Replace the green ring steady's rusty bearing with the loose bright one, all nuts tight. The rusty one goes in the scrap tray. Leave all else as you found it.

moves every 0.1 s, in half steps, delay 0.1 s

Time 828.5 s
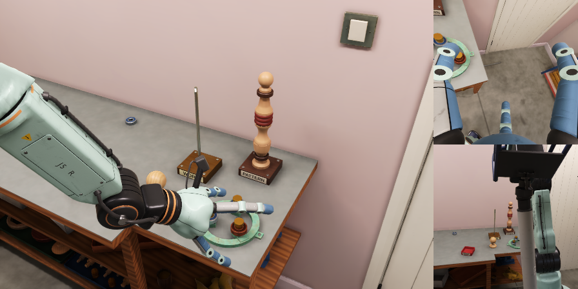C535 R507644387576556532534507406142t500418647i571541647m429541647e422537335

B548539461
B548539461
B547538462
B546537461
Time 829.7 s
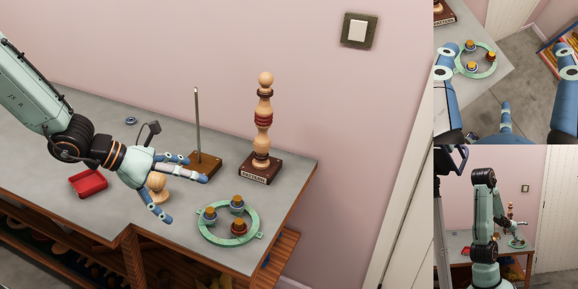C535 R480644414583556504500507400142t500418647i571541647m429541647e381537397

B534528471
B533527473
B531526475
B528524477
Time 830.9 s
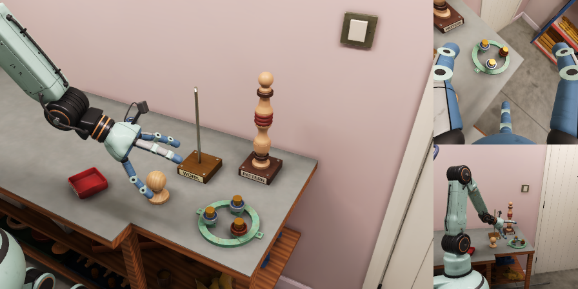C535 R469644432582556489482507402142t500418647i571541647m429541647e370537432

B506505495
B503503497
hold
hold
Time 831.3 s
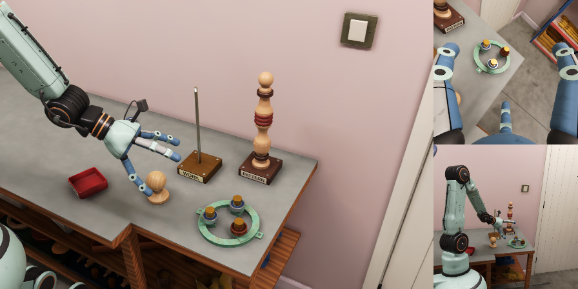C535 R469644432582556488481507402142t500418647i571541647m429541647e369537434

hold
hold
hold
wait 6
R507502499507504502500t500503500i497498500m503498500
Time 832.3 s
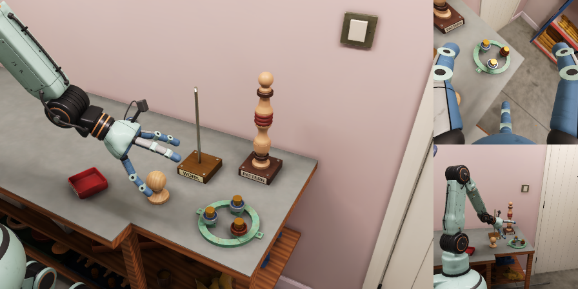C535 R469644432582556488481507402142t500418647i571541647m429541647e369537434

R515506495512508505500t500512500i490494500m510494500
R518506493514510507500i490494500m510494500
R518506493514510507500t500510499i491495499m509495499
R517506496516508507500t500506500i491495500m509495500
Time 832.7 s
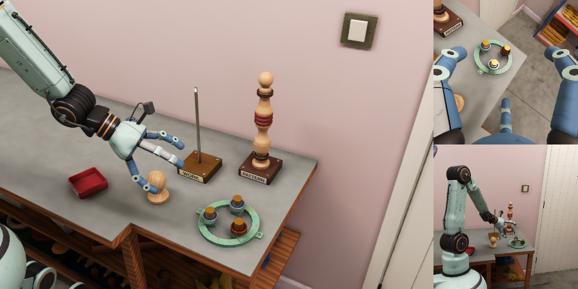C535 R472646431579561489474516405121t500431647i559534647m441534647e371537434

R517506496516508507500t500505500i490495500m510495500
R516506494514510507500t500505500i490494500m510494500
R516504494514510507500t500507500i490494500m510494500
R517504496514510507500t500508500i490494500m510494500
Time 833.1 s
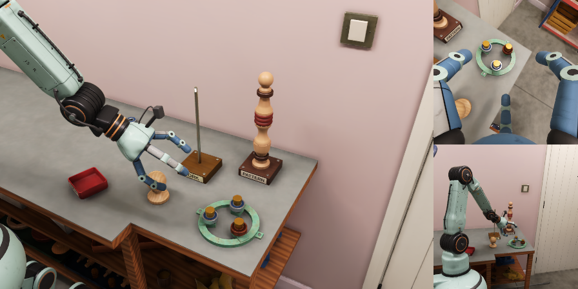C535 R476647430575566491467525409098t500438647i548527647m452527647e374538434

R517506496514510507500t500508500i490494500m510494500
R519508494514510507500t500508500i490494500m510494500
R519506494512508508500t500509500i491495500m509495500
R517504496512508508500t500509500i495497500m505498500
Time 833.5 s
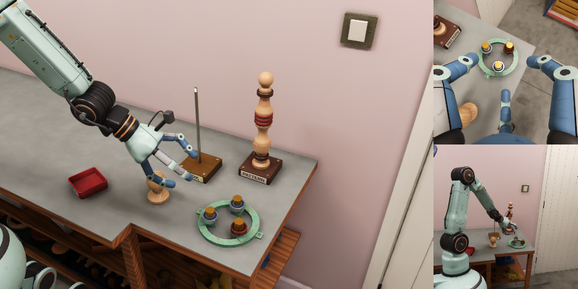C535 R479648429571570492460531414076t500447647i537521647m463521647e377539434

R516506494514510507500t500511500i496498500m504498500
R517506496512510505500t500504500i498499500m502499500
R517506496511510507500t500509498i486492496m514492496
R517504496512510508500t500505500i499500500m501499500
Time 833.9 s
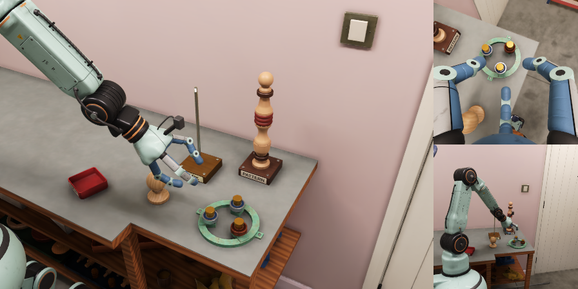C535 R483650428566575494451537421057t500459646i530517646m470517646e381540433

R517506496512510508500t500502500i499500500m500499500
R517506496512510508500t500501500i506503501m494503501
R519506494511510507500t500501500
R519506494509510508500
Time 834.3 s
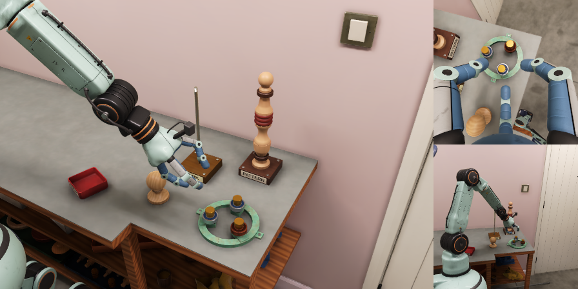C535 R487651427561579496443541429057t500462646i531518646m469518646e385542432

R517506496509510508500
R517506496511510509500
R517504496511510509500
R519506494509512508500
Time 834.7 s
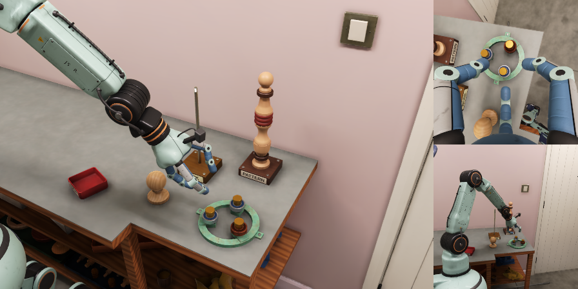C535 R491652426555583498435542436058t500463646i532518646m468518646e390544431

R518506493509512508500
R517506496509510508500
R517506496509510508500
R517506496508510509500
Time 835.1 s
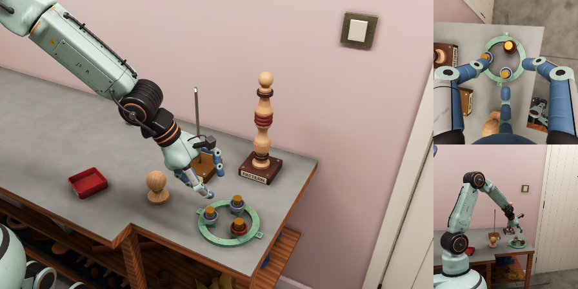C535 R494654424550586499428542445058t500463646i532518646m468518646e394546431

R519506494508510509500
R519506494508510506500
R516506494506510508500
R517506496508510509500
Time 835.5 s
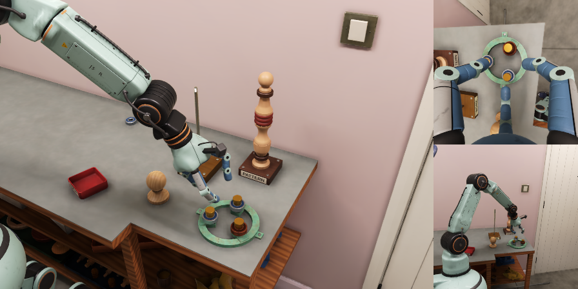C535 R498655423544590501421540453058t500463646i532518646m468518646e399549429

R517506496508512509500
R519506494506512508500
R516504494505510506500
R510504497504506505500
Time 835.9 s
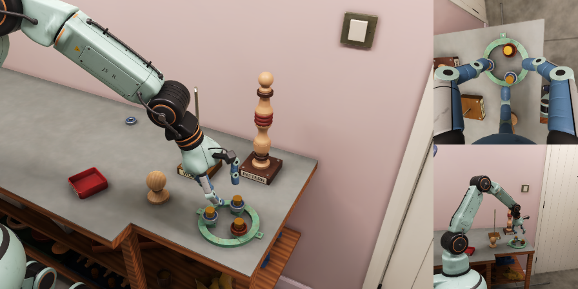C535 R501657422539592502416537461058t500463646i532518646m468518646e403551428

hold
R500500500
hold
R500502500498500501500t500504500i496498500m504498500
R508510501500504506500
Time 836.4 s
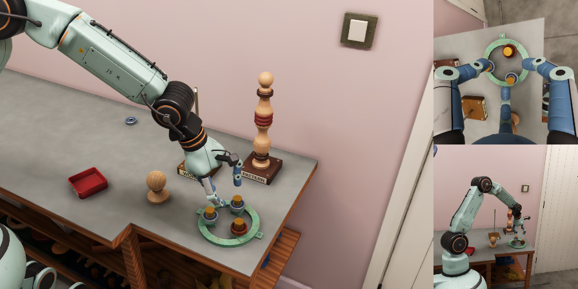C535 R502657422538592502414536463057t500463646i532518646m468518646e405552428

R517518501503508510500
R523526499504510517500t500512497i485492495m515492495
R524530498504514523500t500504499i494497499m506497499
R526532499502518524500t500498501i503502501m497502501
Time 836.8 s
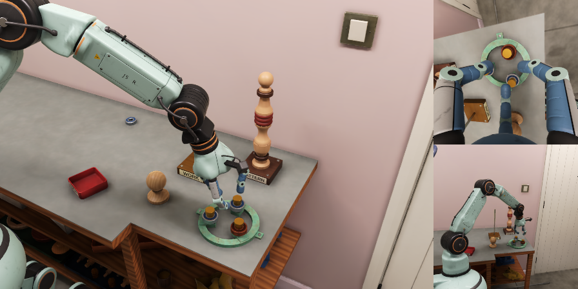C535 R505661422529596502409528469036t500472645i522513644m478513644e410557427

R527532501504520526500
R524532501502520527500
R520534499499518524500m498501501
R516534500498514520500
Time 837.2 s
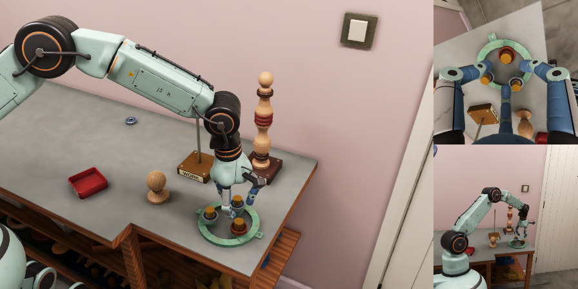C535 R510668422509600500402509484048t500468647i528516646m472516646e422570426

R513532500500512516500
R507530499
R503522500
R500510500
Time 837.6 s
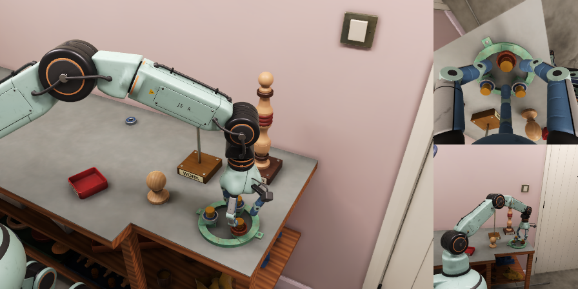C535 R512676421500600500400500490049t500468647i528516646m472516647e430582425

R500504500500500500500
hold
hold
R500506500t500505500i496498500m505497500
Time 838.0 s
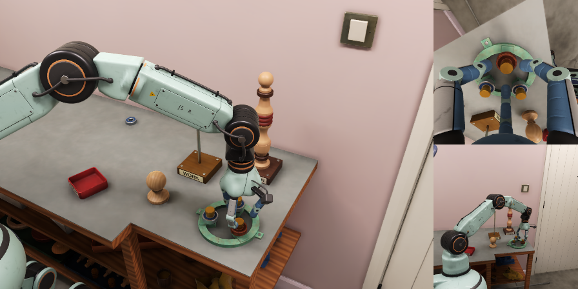C535 R512676421500600500400500491049t500468647i528516646m472516647e430582425

R500512500
R500516500t500505500i496498500m505497500
R497518500t500505500i496498500m505497500
R497518500t500505500i496498500m505497500
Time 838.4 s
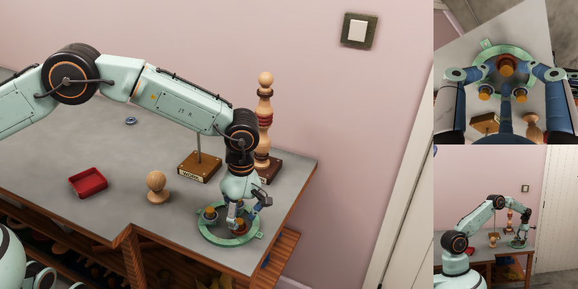C535 R512679421500600500400500490038t500473647i524514646m477514647e431583425

R500516500t500505500i496497500m505497500
R500512500t500505500i496497500m505497500
R500506500t500505500i496497500m505497500
R500502500t500505500i496498500m505497499
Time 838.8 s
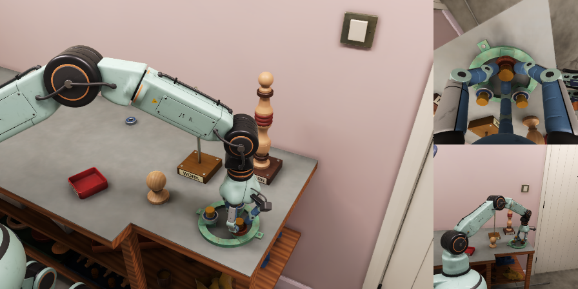C535 R512682421500600500400500490026t500480647i519511646m483510647e432584425

R500502500t500505500i496498500m505497499
Rt500500499i496498500m501499499
Rt500502499i499499500m502498499
Rt500512494i487492492m515491491
R500502500500498500500t500521490i477487485m525486484
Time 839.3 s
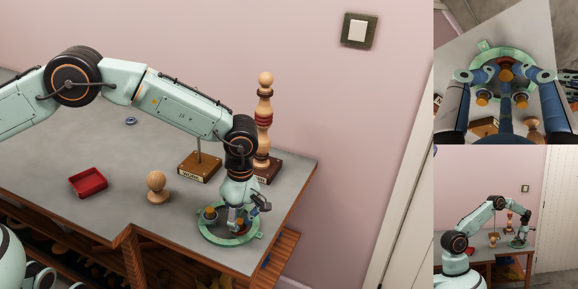C535 R512682421500600500400500490020t500482647i516509647m485509647e432584425

R500500500500490500500t500521489i476487484m526485483
R500500500500482500500i477487485m525486483
R500500500500474500500
R500500500500470500500i478486485
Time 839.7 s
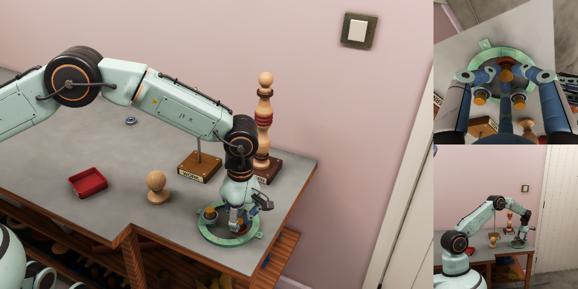C535 R512682421500600500402500478017t500484646i514510646m485507646e432585425

R500500500500466500500t500522487i476483482m529486480
R500500500500464500500t500525485i474481479m532485476
R500500500500462500500t500527483i473478476m536485473
R498500501500462500500
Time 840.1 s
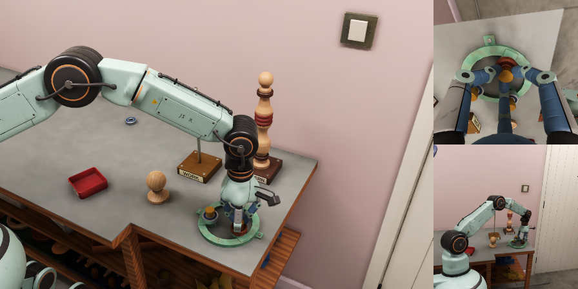C535 R512682421500600500410500457016t500484646i512511645m484505646e432585425

R498500501500462500500m536486474
R500500500500462500500i474477477m536486473
R500500500500462500500
R500500500500464500500t500524485i476479479m534487476
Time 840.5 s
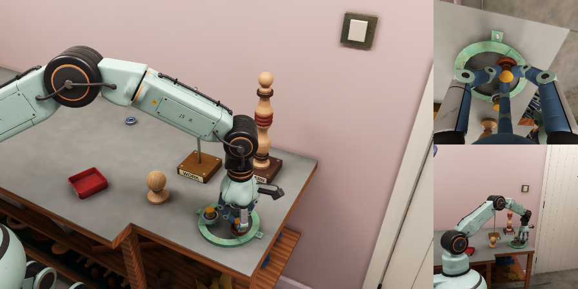C535 R512682421500600500426500433016t500485646i513510645m485507646e432585425

R500500500500464500500t499519490i481483486m527490483
R500500500500466500500
R502500499500478500500t499522488i475483482m528486480
Rt499524486i471482478m530484477
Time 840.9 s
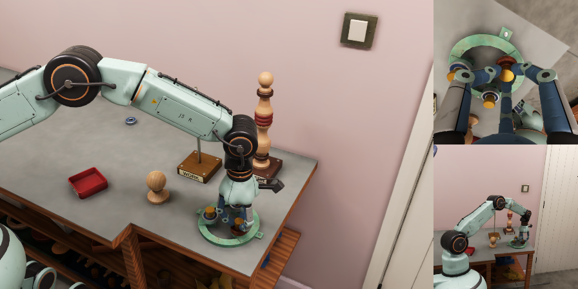C535 R511682421500600500445500416017t500484646i516508646m487509646e432584425

Rt499527484i469481475m533482474
hold
R502500499500500500500t500525484i470481476m531483475
R502500499499488498500t500524486i472482479m530483478
R502500499499470498500t500523487i473483480m528484479
